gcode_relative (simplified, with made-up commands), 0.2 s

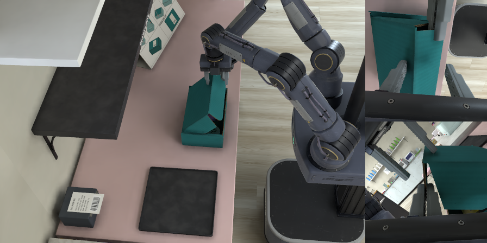R 470 -103 160, 2 100 0, 74 -1 -67, 2. L 486 -51 198, -4 0 -100, -100 2 4, 61. Base. Camera 396 1091 1412, 13 -61 -78, -99 -11 -7

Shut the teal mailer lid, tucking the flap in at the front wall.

T1 G91 G1 X0.0 Y0.0 Z0.0 A0.0 B0.0 C0.0 S14.9
T2 G91 G1 X0.0 Y0.0 Z0.0 A0.0 B0.0 C0.0 S60.2
